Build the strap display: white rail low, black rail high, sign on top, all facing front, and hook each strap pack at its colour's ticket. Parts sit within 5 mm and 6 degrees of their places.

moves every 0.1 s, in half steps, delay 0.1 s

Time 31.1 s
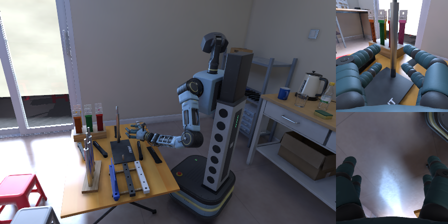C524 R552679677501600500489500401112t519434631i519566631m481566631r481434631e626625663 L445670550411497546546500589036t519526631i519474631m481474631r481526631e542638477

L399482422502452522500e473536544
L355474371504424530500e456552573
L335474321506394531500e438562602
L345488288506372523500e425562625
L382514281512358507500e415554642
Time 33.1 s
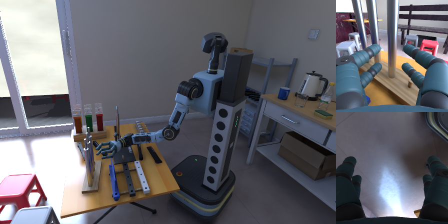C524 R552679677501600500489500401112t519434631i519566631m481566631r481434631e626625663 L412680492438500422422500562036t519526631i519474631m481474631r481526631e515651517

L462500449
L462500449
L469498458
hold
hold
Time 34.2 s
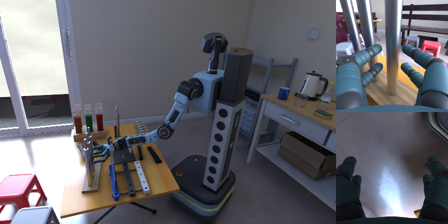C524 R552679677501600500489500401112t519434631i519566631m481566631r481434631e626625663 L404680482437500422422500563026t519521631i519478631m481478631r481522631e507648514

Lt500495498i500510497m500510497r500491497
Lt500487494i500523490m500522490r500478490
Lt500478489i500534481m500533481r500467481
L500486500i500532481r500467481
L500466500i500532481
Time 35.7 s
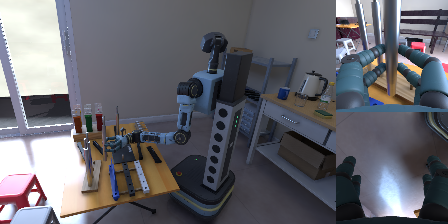C524 R552679677501600500489500401112t519434631i519566631m481566631r481434631e626625663 L425669495423497437437500577015t518516629i519484630m481484630r481516630e538652506

L644506559500540500500
L644502557502540498500
L633498550502536496500
L617496545502530496500
L586496530502522496500
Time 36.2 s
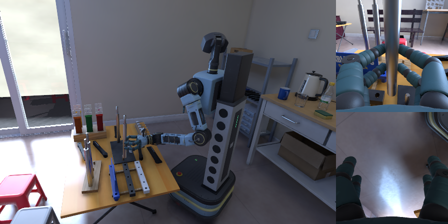C524 R552679677501600500489500401112t519434631i519566631m481566631r481434631e626625663 L449670505410498456456500590015t518516629i519484630m481484630r481516630e559644496

L551498518
L523500508
hold
hold
hold
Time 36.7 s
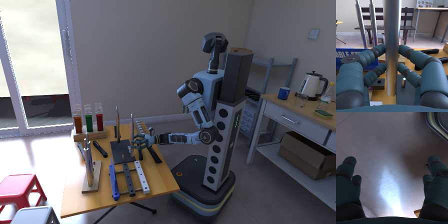C524 R552679677501600500489500401112t519434631i519566631m481566631r481434631e626625663 L457669508407500463463500593015t518516629i519484630m481484630r481516630e567638491

L498500500
L482500505
L463502509
L445504514
L437504517
L435504517
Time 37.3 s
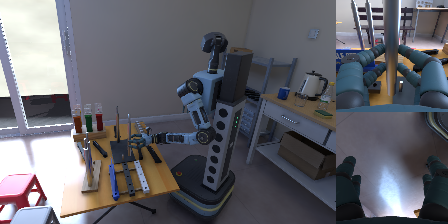C524 R552679677501600500489500401112t519434631i519566631m481566631r481434631e626625663 L452670510407500463463500593015t518516629i519484630m481484630r481516630e564640493

L439504518e449530516
L455502513e461520509
Le476512504
L490502501
L498506500
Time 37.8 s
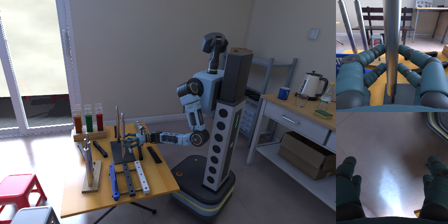C524 R551679677501600500489500401112t519434631i519566631m481566631r481434631e626625663 L442671513407500463463500593015t518516629i519484630m481484630r481516630e555645496

L500512500
L500516500
L500514498
hold
hold
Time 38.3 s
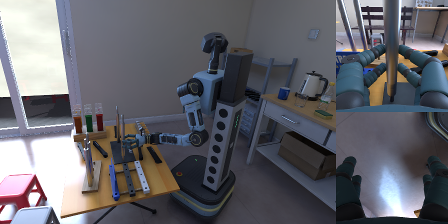C524 R552679677501600500489500401112t519434631i519566631m481566631r481434631e626625663 L442673513407500463463500593015t518515629i519484630m481484630r481516630e554646496

hold
Li500533480m500532481
hold
L502502500
L502518500498500500500
L502536500498500502500
L502548500
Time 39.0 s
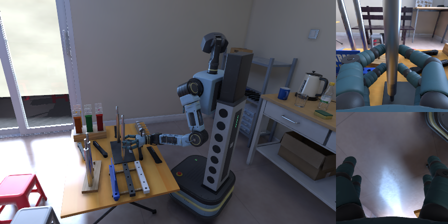C524 R552679677501600500489500401112t519434631i519566631m481566631r481434631e626625663 L442675513407499463463500593015t518515629i519484630m481484630r481516630e554646497

L502550500498500502500
L502536502
L502522500
hold
hold
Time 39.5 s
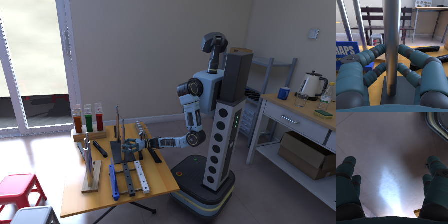C524 R552679677501600500489500401112t519434631i519566631m481566631r481434631e626625663 L442681513407498463463501593015t519516629i519484630m481484630r481516630e551647498

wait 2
Lt500486494i500526486m500525487r500476488
Lt500495499i500509497m500509497r500491497
Lt500501500i500499500m500499500r500501500
Lt500503500i500497500m500497500r500503500
Lt500505500i500495500m500495500r500505500
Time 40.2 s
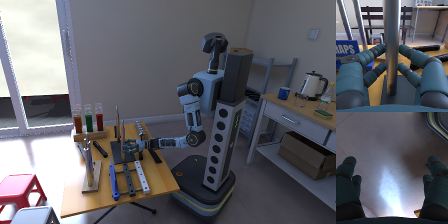C524 R552679677501600500489500401112t519434631i519566631m481566631r481434631e626625663 L442682513407498463463501593019t519517630i519482631m481483631r481518630e551647498

Lt500508500i500492500m500492500r500507500
Lt500506501
Lt500504501
L504500500i500498500r500502501
L520500507
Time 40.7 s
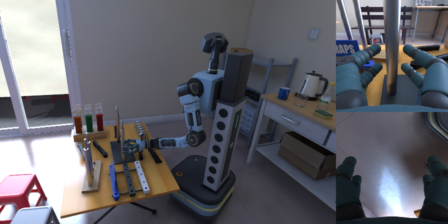C524 R552679677501600500489500401112t519434631i519566631m481566631r481434631e626625663 L442682513407498463463501593035t519525631i519474631m481475631r481525630e551647498

L539500515
L558498524500502500500r500501500
L566492529500504500500
L557470536500512500500
L545448543500520498500
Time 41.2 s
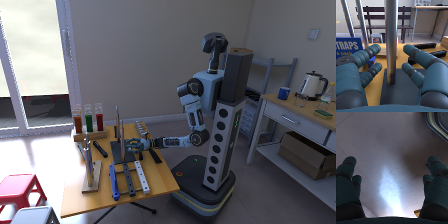C524 R552679677501600500489500401112t519434631i519566631m481566631r481434631e626625663 L452681518406499465465501594035t519526631i519474631m481474631r481526631e557645498

L534420555502530496500e545462457
L531398564502536494500e546454449
L535386571503540492500
L541384573503542492500
L541396565503538492500
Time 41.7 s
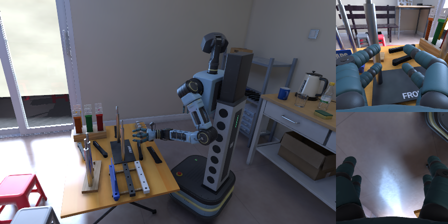C524 R552679677501600500489500401112t519434631i519566631m481566631r481434631e626625663 L458664530401504486486501599035t519526631i519474631m481474631r481526631e567637490

L536412555502532494500
L523440536
L512466521500512500500
hold
hold
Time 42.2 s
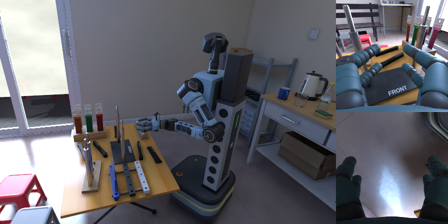C524 R552679677501600500489500401112t519434631i519566631m481566631r481434631e626625663 L463652538400507500500500600035t519526631i519474631m481474631r481526631e571631486

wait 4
L500500498
hold
hold
B499502503
L500500498 B495507513
B490513527
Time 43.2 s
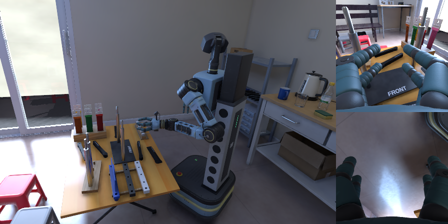C524 R551679676501600500489500401112t519434631i519566631m481566631r481434631e625625662 L463652537400506500500501600035t519526631i519474631m481474631r481526631e572631484

L498502494 B485520541
B480527554
B476532564
B473536572
B471538577
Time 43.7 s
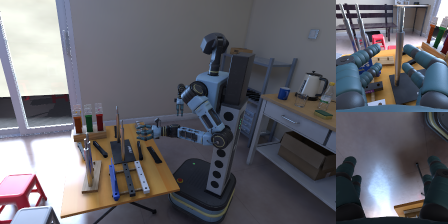C524 R530679652501600500507500400112t519434631i519566631m481566631r481434631e603625651 L468652500402507482482500598035t519526631i519474631m481474631r481526631e586631465

B469538579
B470537577
B472536572
B475532565
B479527556
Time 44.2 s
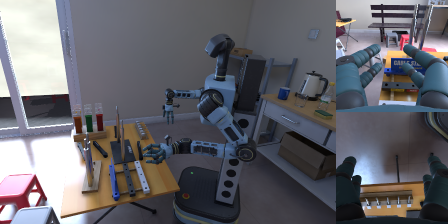C524 R507679610501600500533500406112t519434631i519566631m481566631r481434631e578625629 L489652446410507456456500590035t519526631i519474631m481474631r481526631e611631445

B484522544
B489515530
B495508516
B503506512
B513514523
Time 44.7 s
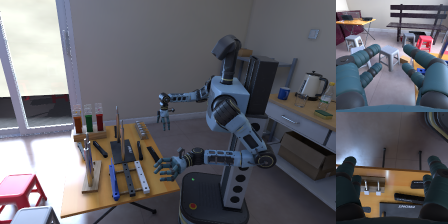C524 R501678590501600501544500410112t519434631i519566631m481566631r481434631e570625619 L502652425416506446446500584035t519526631i519474631m481474631r481526631e621631440

B522525540
B528533553
B529534555
B525528547
L504496502500500500500 B516518530
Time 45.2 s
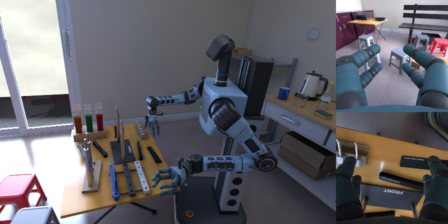C524 R475679561501600501558500418112t519434631i519566631m481566631r481434631e538625600 L502653398426507434433500575035t519526631i519474631m481474631r481526631e617631431

hold
hold
L504496504
hold
hold
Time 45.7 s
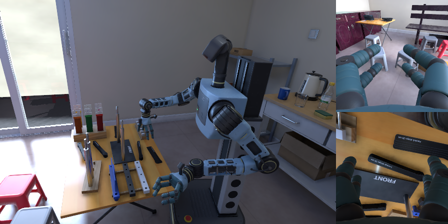C524 R471679555500600500561500420112t519434631i519566631m481566631r481434631e534625597 L504652393428507431431500572035t519526631i519474631m481474631r481526631e618631430

hold
hold
R502502478500490500500t500504500i500496500m500496500r500504500
R501504456500480500500t500512500i500488500m500488500r500512500
R501508426500468500500t500512500
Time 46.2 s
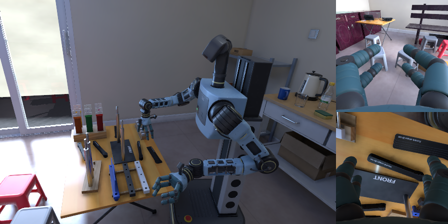C524 R471679554501600500562500422111t519437631i519564631m481564631r481436631e534626597 L503652393428507431431500572035t519526631i519474631m481474631r481526631e617631430

R501510404498458502500t500511500i500489500m500489500r500511500
R502512390498452502500t500511500i500490500m500490500r500510500
R503512382498450502500t500511500i500489500m500489500r500511500
R503512382498448502500t500511500i500489500m500489500r500511500
R505512380498448502500t500511500i500490500m500490500r500511500
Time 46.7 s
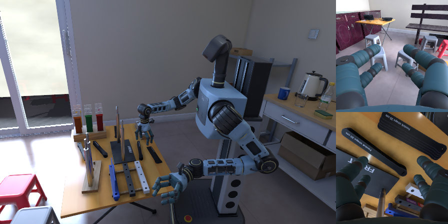C524 R471681535500600500581500442075t519456631i519547632m481547632r481453632e528631588 L503652393428507431431500572035t519526631i519474631m481474631r481526631e617631430

R505512382498446500500t500511500i500489500m500489500r500511500
R507512384498446500500t500504500i500489500m500489500r500511500
R507512384500446500500t500505500i500496500m500496500r500504500
R508512386500448502500i500495499m500495499r500505499
R510510386500448502500t500504499i500495499m500495499r500505499
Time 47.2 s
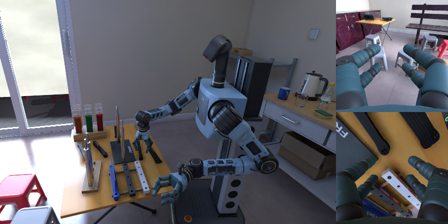C524 R472684511501600500597499477050t519468632i519534632m481534632r481466632e517635572 L503652393428507431431500572035t519526631i519474631m481474631r481526631e617631430

R512508387500448502500t500509498i500487497m500487497r500513497
R512508387500446502500t500501500i500499500m500499500r500501500
R513508385500446502500t500498501
R512508387498446502500t500496501e477498410
R514508389498448500500
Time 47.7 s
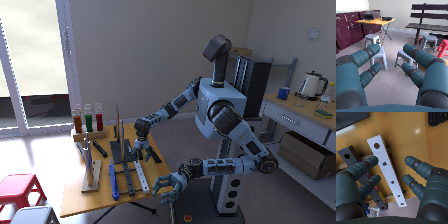C524 R474686489500600501599500512044t519470631i519530631m481530631r481470631e511635556 L503652393428507431431500572035t519526631i519474631m481474631r481526631e617631430

R513508401498454500500
R510506419500462502500
R508502446500476502500
hold
hold
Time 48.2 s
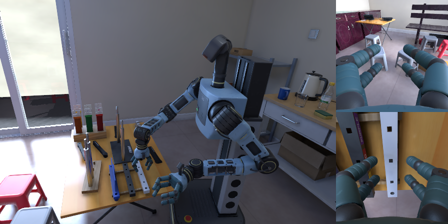C524 R475688474500600501594500535046t519469631i519531631m481531631r481469631e508633543 L503652393428507431431500572035t519526631i519474631m481474631r481526631e617631430

hold
R500500500
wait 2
R500516504500498500500
R500534506
R499552508
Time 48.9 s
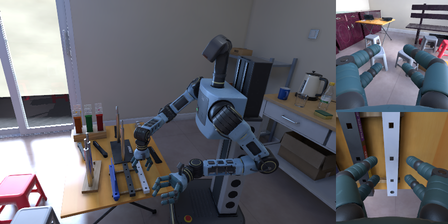C524 R475689474500600501593500536046t519469631i519531631m481531631r481469631e508634543 L503652393428507431431500572035t519526631i519474631m481474631r481526631e617631430

R500558506
R500560504
R500556502
R500542500498500502500
R502524500
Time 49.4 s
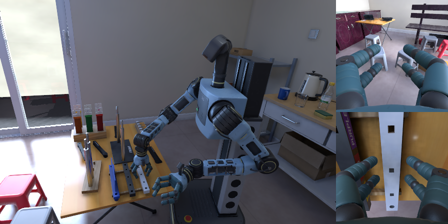C524 R475700475500600501593499536046t519469631i519531631m481531631r481469631e510635542 L503652393428507431431500572035t519526631i519474631m481474631r481526631e617631430

hold
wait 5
R500498502
hold
hold
Rt500512500i500488500m500488500r500512500
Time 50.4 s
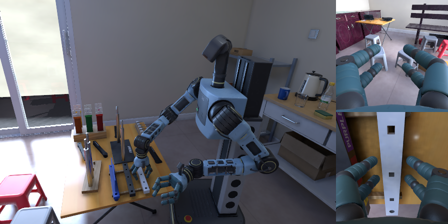C524 R475702475500600500593500536046t519469631i519531631m481531631r481469631e511636542 L503652393428507431431500572035t519526631i519474631m481474631r481526631e617631430

hold
Rt500508500i500492500m500492500r500508500
Rt500506498i500490497m500490497r500510497
Rt500514494i500478491m500478491r500521491
Rt500521491i500469485m500469485r500531485
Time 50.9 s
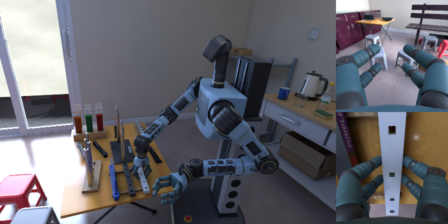C524 R475702475500600500593500536026t519479631i519522631m481521631r481479631e511636542 L503652393428507431431500572035t519526631i519474631m481474631r481526631e617631430

Rr500529486
R502496500t500520491i500468484m500469484r500530485
R502484502
R500468502r500530485
R500448502i500467483m500468483r500531484
R500432500t500520491
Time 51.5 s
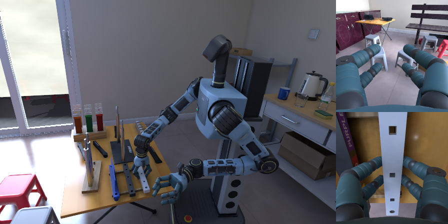C524 R475700475500600500593500536024t519481630i519521630m481520630r481481630e510635543 L503652393428507431431500572035t519526631i519474631m481474631r481526631e617631430

R497426512m500467483
R494430530500498500500
R486440559500496502500
R475448592500496504500e498492580
R469452618502496506500
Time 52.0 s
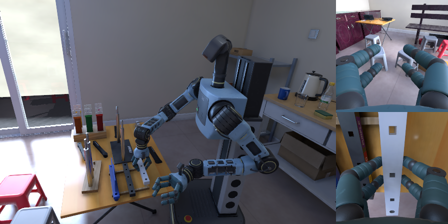C524 R474687480499600499593501537024t519481630i519521630m481520630r481481630e508633551 L503652393428507431431500572035t519526631i519474631m481474631r481526631e617631430

R464454634501496508500
R464452638500496506500
R466448640500496506500
R466442638498496504500
R468436638498498504500
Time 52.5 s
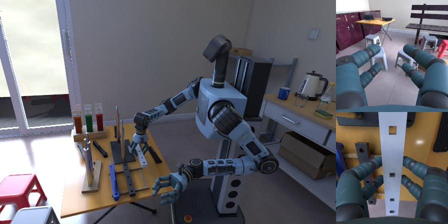C524 R468679502495600499592505539023t519481630i519521630m481520630r481481630e509630568 L503652393428507431431500572035t519526631i519474631m481474631r481526631e617631430

R470430634498500504500
R468424632498502504500
R465416626498502502500
R455410617498502500500
R446404606500502496500
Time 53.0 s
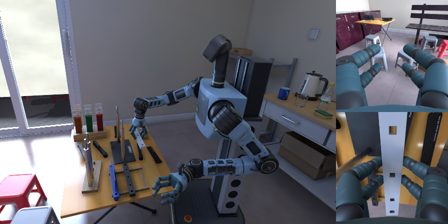C524 R460664530492600496592509539023t519481630i519521630m481520630r481481630e515618589 L503652393428507431431500572035t519526631i519474631m481474631r481526631e617631430

R437400596500504494500
R430396585502504494500
R422394578502504494500e458444493
R418394572504502494500e451432486
R417394568505502492500i500466482r500532483e445412482
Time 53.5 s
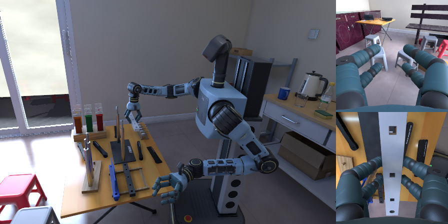C524 R448645547496600497593505537023t519481630i519521630m481520630r481481630e510608591 L503652393428507431431500572035t519526631i519474631m481474631r481526631e617631430

R421400562504502494500e448414476
R430412553504502494500e456416475
R449432540e466434477
R468458524
hold
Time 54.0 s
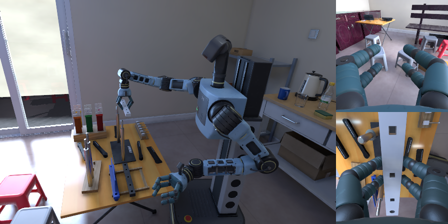C524 R435630557500600498593500536023t519481630i519521630m481520630r481481630e502596587 L503652393428507431431500572035t519526631i519474631m481474631r481526631e617631430

R496490504502502502500
hold
hold
hold
R499500480
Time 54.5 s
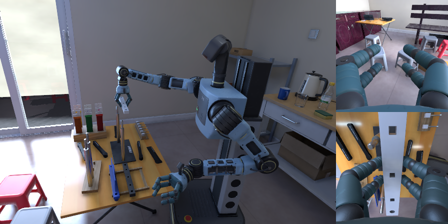C524 R433627559500600499593500536023t519481630i519521630m481520630r481481630e501593587 L503652393428507431431500572035t519526631i519474631m481474631r481526631e617631430

R497502460
R496504442
R495504433
R495504429
R495504429
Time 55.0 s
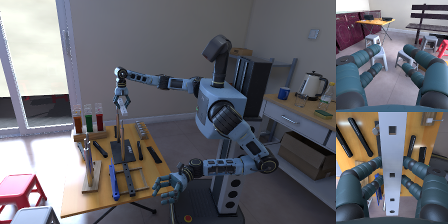C524 R432628550500600500593500536023t519481630i519521630m481520630r481481630e498594582 L503652393428507431431500572035t519526631i519474631m481474631r481526631e617631430

R495504431
R495502435
R498502452
hold
R501502488
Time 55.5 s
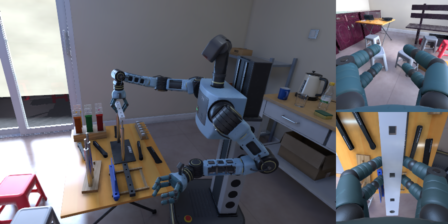C524 R431629539500600500593500535023t519481630i519521630m481520630r481481630e495594576 L503652393428507431431500572035t519526631i519474631m481474631r481526631e617631430

R500506496498498500500
R500514498
R502518500
R502516500
hold
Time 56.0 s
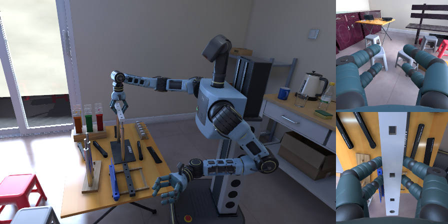C524 R431632538500600499593500536023t519481630i519521630m481520630r481481630e495595576 L503652393428507431431500572035t519526631i519474631m481474631r481526631e617631430

hold
hold
hold
R502514498
R502530498
R502546500t500520492i500466481m500466482
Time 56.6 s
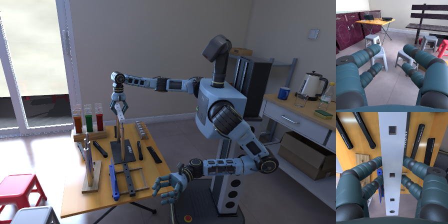C524 R430633538500600499593501536023t519481630i519521630m481520630r481481630e495596576 L503652393428507431431500572035t519526631i519474631m481474631r481526631e617631430

R502552500
R502552500
R502548500
R502532500
R502518500
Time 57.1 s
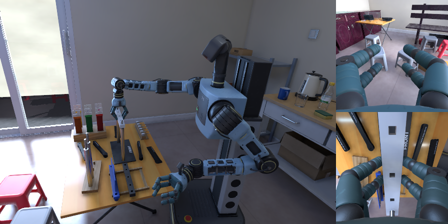C524 R430643538500600499593500536023t519481630i519520630m481520630r481481630e496600576 L503652393428507431431500572035t519526631i519474631m481474631r481526631e617631430

hold
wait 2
Rt500510496i500482493m500482493r500517493
Rt500501500i500501500m500501500r500501500
Rt500498500i500502500m500502500r500498500
Rt500496500i500504500m500504500r500496500
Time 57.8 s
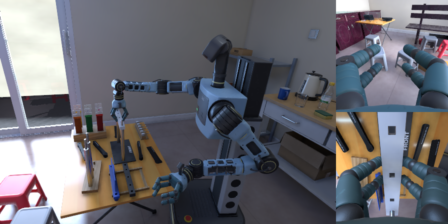C524 R431644538500600499593500536026t519480630i519522630m481522630r481479630e496600576 L503652393428507431431500572035t519526631i519474631m481474631r481526631e617631430

Rt500491500i500508500m500508500r500491500
Rt500490500i500509500m500509500r500490500
Rt500493501i500506501m500506501r500493501
hold
R502488500
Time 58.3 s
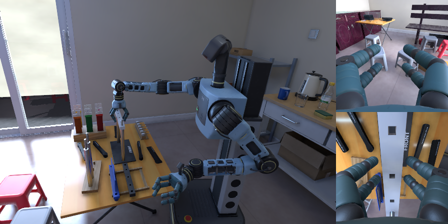C524 R431645538500600499593500536046t519469631i519531631m481530631r481469631e496600576 L503652393428507431431500572035t519526631i519474631m481474631r481526631e617631430

R502466500
R504448502502498502500
R508436507502496502500
R517442519504488502500
R527454536506476504500
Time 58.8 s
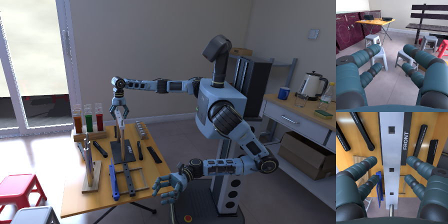C524 R431638539499600499593501537046t519469631i519531631m481531631r481469631e496597578 L503652393428507431431500572035t519526631i519474631m481474631r481526631e617631430

R536472551508464507500
R543486563509456509500
R549500570509452511500
R549510572509450511500
R549520572507450513500
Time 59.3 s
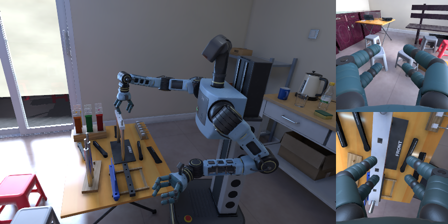C524 R438633549493600504581504559046t519469631i519531631m481531631r481469631e505596590 L503652393428507431431500572035t519526631i519474631m481474631r481526631e617631430

R547532570507450513500
R545544570507450513500
R541554567507450513500
R539564567507450513500
R537572563505450514500
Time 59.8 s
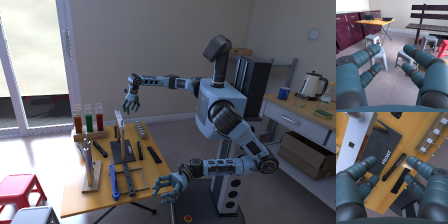C524 R446641563483598504557506582046t519469631i519531631m481531631r481469631e520596603 L503652393428507431431500572035t519526631i519474631m481474631r481526631e617631430

R536578561505450514500
R536584559505450514500
R536586557505450514500
R536588555505450514500
R538588551505450516500
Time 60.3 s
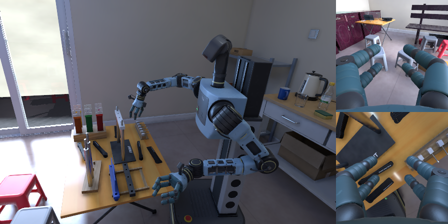C524 R452657574473596500526507596046t519469631i519531631m481531631r481469631e534593611 L503652393428507431431500572035t519526631i519474631m481474631r481526631e617631430

R540590549505450516500
R545590545505450518500
R547592542505450518500
R549592538505452518500
R551592536505452520500
